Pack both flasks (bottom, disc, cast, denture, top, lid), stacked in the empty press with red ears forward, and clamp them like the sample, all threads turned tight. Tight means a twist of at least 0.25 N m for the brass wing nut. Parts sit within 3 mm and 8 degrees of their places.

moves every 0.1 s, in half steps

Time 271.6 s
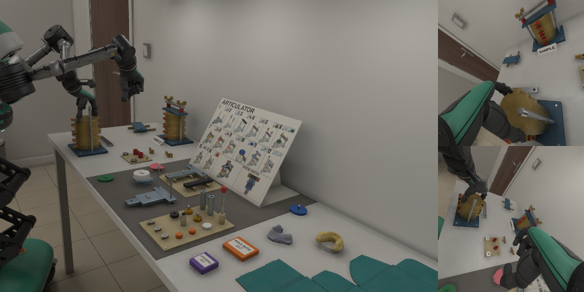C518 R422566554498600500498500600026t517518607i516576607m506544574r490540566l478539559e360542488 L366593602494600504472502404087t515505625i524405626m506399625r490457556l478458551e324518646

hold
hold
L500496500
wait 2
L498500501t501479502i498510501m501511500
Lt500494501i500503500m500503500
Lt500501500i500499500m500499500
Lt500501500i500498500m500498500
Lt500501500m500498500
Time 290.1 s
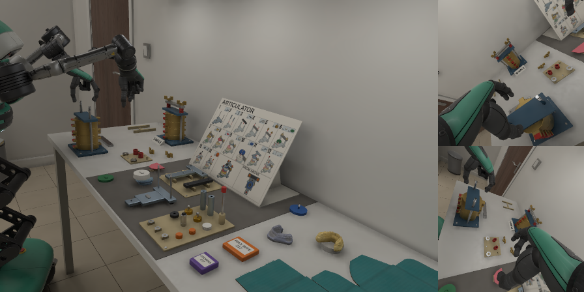C518 R422566554498600500498500600068t517499624i519600625m505565617r490540566l478539559e360542488 L365574603498600504419501441063t515493624i524414625m506414626r490459566l479461560e312519665

Rt500484501i505507501m501552518
Rt499493499i503503500m501525502
Rm500509499
hold
Rm500503500
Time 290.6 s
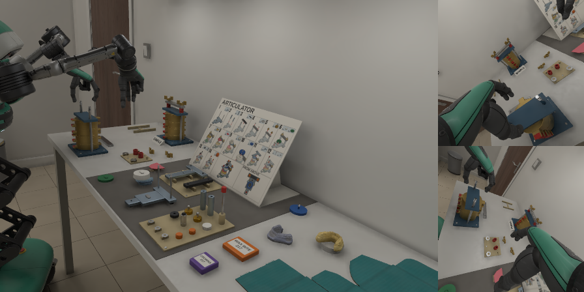C518 R422566554498600500498500600096t516488623i523606624m506605625r490540566l478539559e360542488 L365574603498600504419501441063t515493624i524414625m506414626r490459566l479461560e312519665

R499502503t499507501i501497501m500496500 L497498504
R502518513500506500500t499513501i500492501m500490500 L491496518500506500500
R503540525500514500500t500513501i500489501m500488500 L483494537500516500500
R506568539500524500500t500512500i500488500m500488500 L475490559499524498500
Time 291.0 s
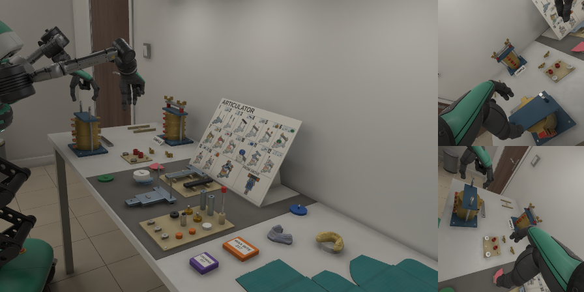C518 R423570557498600500503500600082t515500624i523597626m506597625r490540566l478539559e360544487 L363573606498600504416501445063t515493624i524414625m506414626r490459566l479461560e309521670

R509586549500530500500t500512500i500490500m500488500 L467488574497528499500
R509596556498532501500t500513500i500489500m500488500e504518498 L463488583498532501500e407558588
R509596556500532500500t500514500i500489500m500488500e507514505 L461488588498536501500e397574581
R509594556499534498500t500511500i500490500m500488500e508516512 L462486590498536501500e392584571
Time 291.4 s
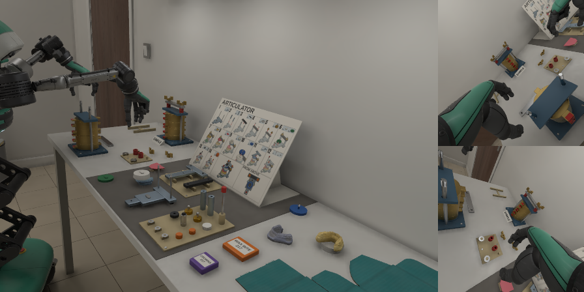C518 R424587566498600499523501597057t515512624i523585626m506584625r490540566l478539559e362548487 L357571621500600503407501463063t515493624i524414625m506414626r490459566l479461560e290533688

R509596556499534498500t500503500i500489500m500490500e511516519 L462486590498536501500
R508596554500534500500t500502500i500495500m500495500e513512527 L462486590498536501500
R509588549500530500500t500499500m501500500e513510531 L462488590500536500500
R508564539502522499500t500504499i500498499m500498499r500500499 L462486590500536500500
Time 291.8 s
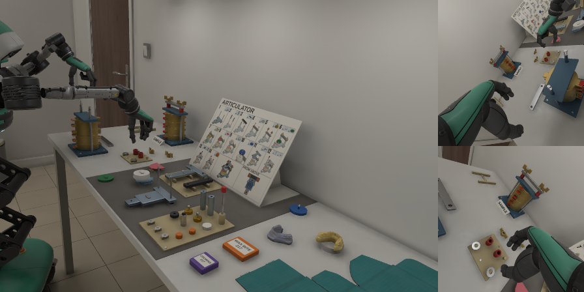C518 R426607578497600499545502589039t515519625i523574626m506573625r490540566l478539559e364551493 L349568640500600501401500489063t515493624i524414625m506414626r490459566l479461560e268553696

R503544525501516497500t500502500i500497500m500499500r500500501 L462488590498536501500
R503526514501510497500t500502500i500498500r499500500 L462488590498536501500
R503516510500506500500t500506499i500496499m500497499r500500498l501500498 L463488587500536500500
R503510505500504500500t500501500i500499500m500499500r500501500l501500500 L469488573500530500500
